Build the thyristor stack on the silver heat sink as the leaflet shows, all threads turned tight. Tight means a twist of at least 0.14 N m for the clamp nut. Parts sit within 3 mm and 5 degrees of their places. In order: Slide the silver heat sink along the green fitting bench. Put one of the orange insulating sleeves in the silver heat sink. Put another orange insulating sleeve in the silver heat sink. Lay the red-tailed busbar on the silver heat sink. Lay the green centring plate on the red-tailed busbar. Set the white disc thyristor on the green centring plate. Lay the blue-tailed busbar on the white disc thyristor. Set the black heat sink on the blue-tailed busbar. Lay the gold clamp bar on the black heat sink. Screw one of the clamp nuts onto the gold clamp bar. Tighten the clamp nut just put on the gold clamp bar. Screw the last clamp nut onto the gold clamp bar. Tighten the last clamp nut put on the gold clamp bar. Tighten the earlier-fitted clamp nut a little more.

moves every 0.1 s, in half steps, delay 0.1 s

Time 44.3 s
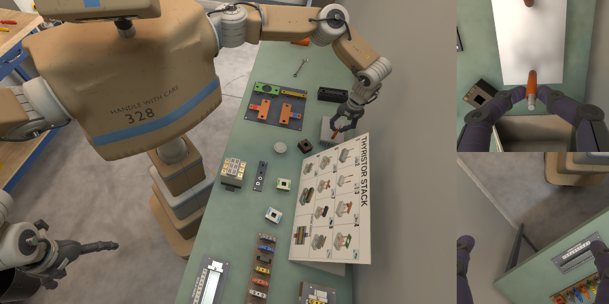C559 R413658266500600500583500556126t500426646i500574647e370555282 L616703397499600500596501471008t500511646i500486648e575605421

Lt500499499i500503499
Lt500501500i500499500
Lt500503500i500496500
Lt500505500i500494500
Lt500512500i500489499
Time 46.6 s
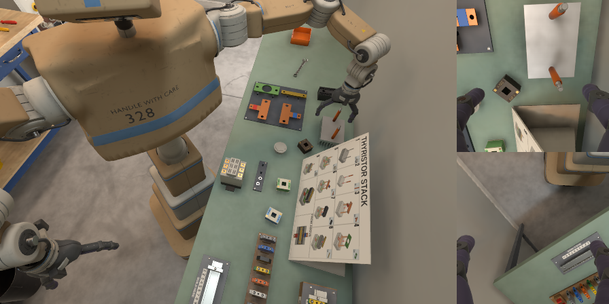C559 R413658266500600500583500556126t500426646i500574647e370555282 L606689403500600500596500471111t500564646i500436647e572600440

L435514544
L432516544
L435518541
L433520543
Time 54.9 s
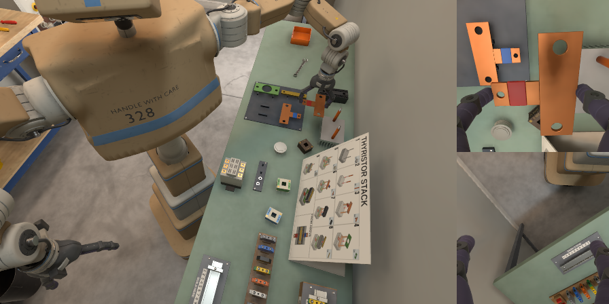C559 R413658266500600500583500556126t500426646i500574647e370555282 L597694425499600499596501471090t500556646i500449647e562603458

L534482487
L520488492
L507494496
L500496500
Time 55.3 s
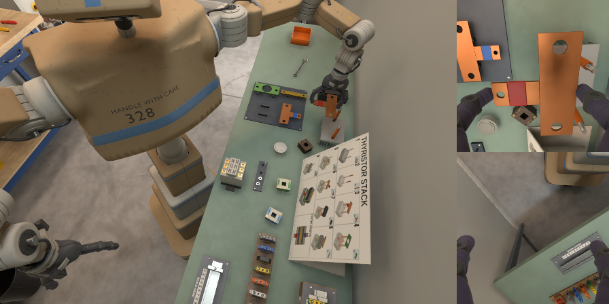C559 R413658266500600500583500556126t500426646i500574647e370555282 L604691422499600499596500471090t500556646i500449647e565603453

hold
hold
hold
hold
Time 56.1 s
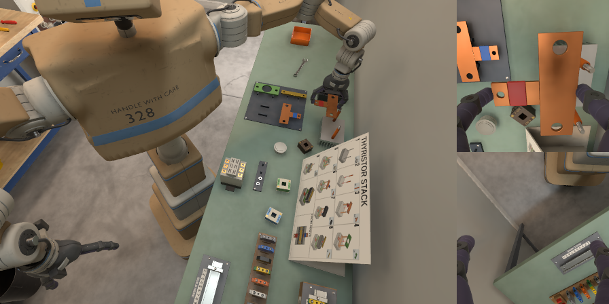C559 R413658266500600500583500556126t500426646i500574647e370555282 L604691422500600499596500471090t500556646i500449647e565603453

hold
L500496494
L505498490
L512498481501500499500
L518498472
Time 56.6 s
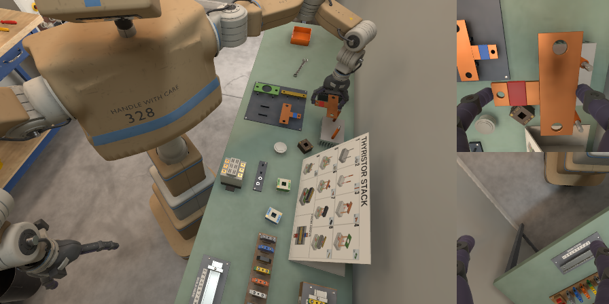C559 R413658266500600500583500556126t500426646i500574647e370555282 L605691421500600499596500471090t500556646i500449647e567603451

L524498464
L524500464
L521502467
L515504478
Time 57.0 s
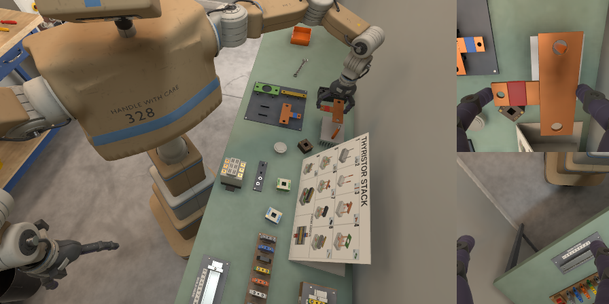C559 R413658266500600500583500556126t500426646i500574647e370555282 L610692413500600500596500471090t500556646i500449647e571603442

L508504488
L502506496
L497508500
L497510500
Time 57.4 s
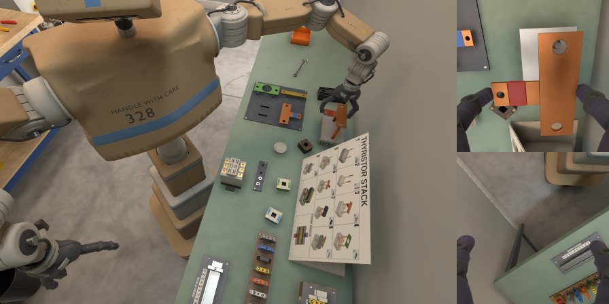C559 R413658266500600500583500556126t500426646i500574647e370555282 L612694411500600500596500471090t500556646i500449647e572603439

L497514500
L497516500
L496518501
L496522501
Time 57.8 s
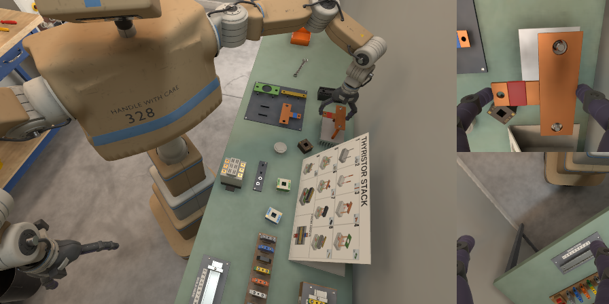C559 R413658266500600500583500556126t500426646i500574647e370555282 L613698411500600500596500471090t500556646i500449647e572605438

L496526501
L499530501
L499534501
L497538500
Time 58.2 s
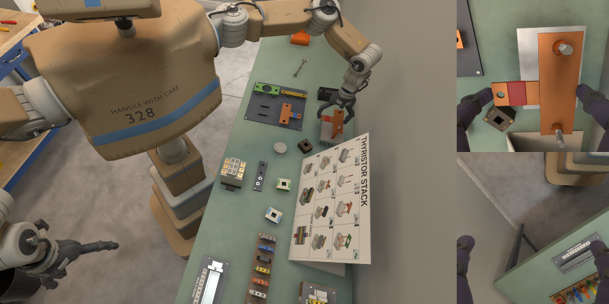C559 R413658266500600500583500556126t500426646i500574647e370555282 L613705411500600500596500471090t500556646i500449647e573607435

L497538500
L497534500
L496528501
L497520503
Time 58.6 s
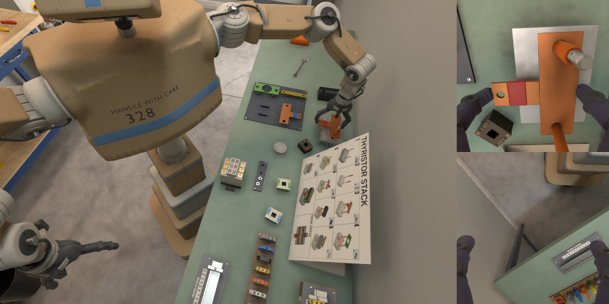C559 R413658266500600500583500556126t500426646i500574647e370555282 L612714411500600500596500471090t500556646i500449647e573611432

L497512500
L497504500
hold
hold
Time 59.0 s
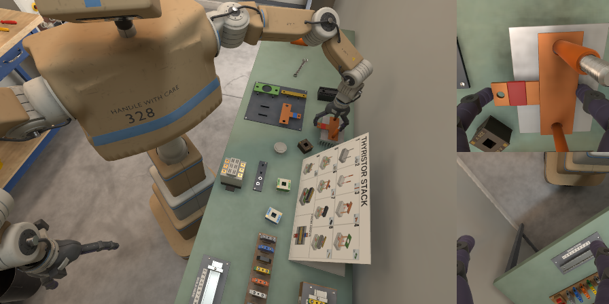C559 R413658266500600500583500556126t500426646i500574647e370555282 L612716411500600500596500471090t500556646i500449647e573613431

hold
L497496500t500496501i500506500
Lt500501500i500500501
Lt500502500i500498500
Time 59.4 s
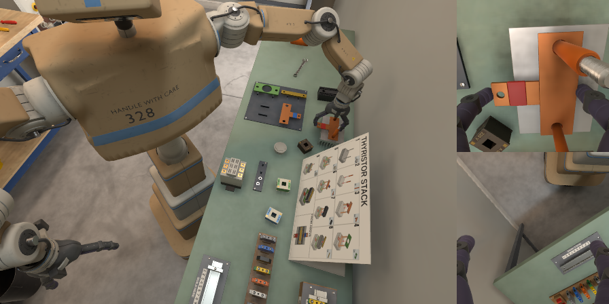C559 R413658266500600500583500556126t500426646i500574647e370555282 L613717411500600500596500471091t500556646i500449647e573613431

Lt500504500i500496500
Lt500507500i500491500
Lt500504500
hold
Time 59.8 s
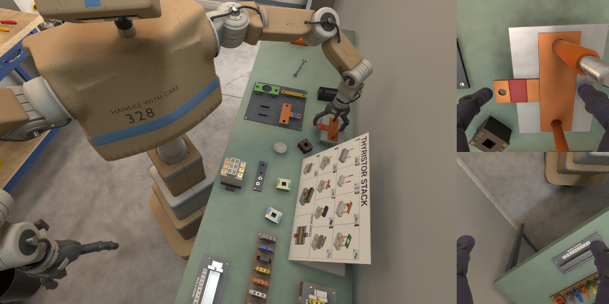C559 R413658266500600500583500556126t500426646i500574647e370555282 L613716411500600500596500471100t500560646i500444647e573613431

hold
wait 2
L496494501
L496486501
L497474500
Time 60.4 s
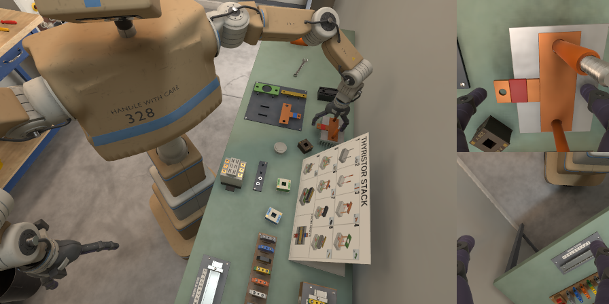C559 R413658266500600500583500556126t500426646i500574647e370555282 L612716411500600500596500471106t500562646i500439647e573612431

L497460500
L497446500t500486500i500511499
L496430501
L493424504500498500500i500511500
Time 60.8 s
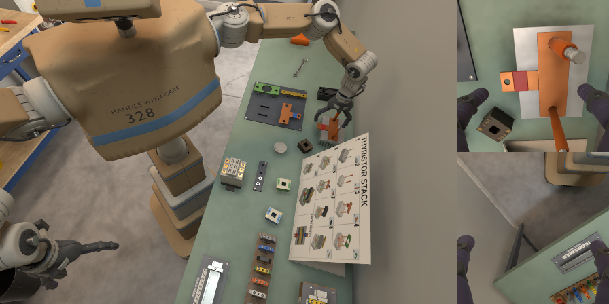C559 R413658266500600500583500556126t500426646i500574647e370555282 L612705411500600500596499471088t500551646i500447646e572607436

L487422509500494500500t500502500i500502500
L479430519501488501500t500499501i500507501
L470446533501480501500t500503500i500503500
L459466547501470501500t500498500i500502500
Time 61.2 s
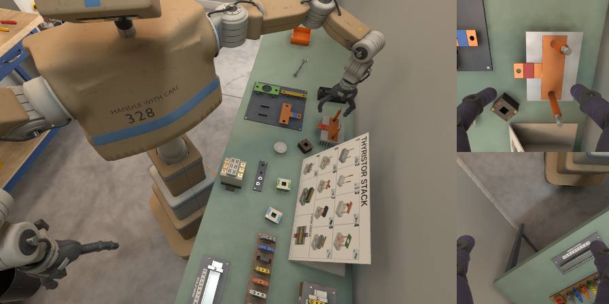C559 R413658266500600500583500556126t500426646i500574647e370555282 L609692415501600500598499479080t500550647i500453647e569603445

L445484559500462500500t500500499i500502500
L436502570500456500500t500495500i500507500e453504573
L429516579500448500500t500499500i500502500e446508577
L426524582499446501500t500499500i500498500e443498574
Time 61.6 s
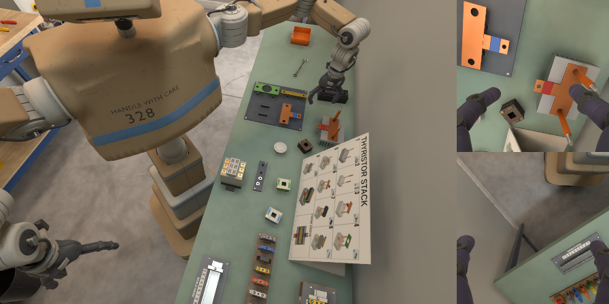C559 R413658266500600500583500556126t500426646i500574647e370555282 L597692428501600500599499510074t500548646i500457647e560603461

L425526583499446501500
L426526585501446501500
L426528582500446500500
L425528583500446500500
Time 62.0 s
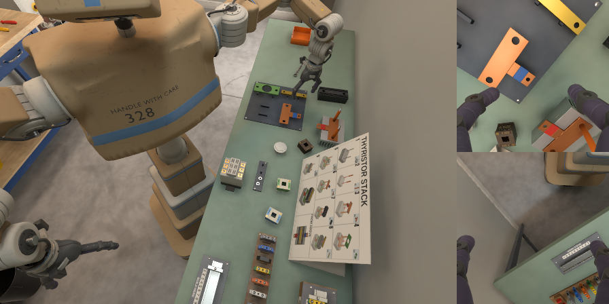C559 R413658266500600500583500556126t500426646i500574647e370555282 L582698446501600500588499548078t500548646i500454647e546602475

L426526585500446500500e422506548
L426528585500446500500e419508542
L426528582500446500500e417510536
L428526581500448500500e417510531
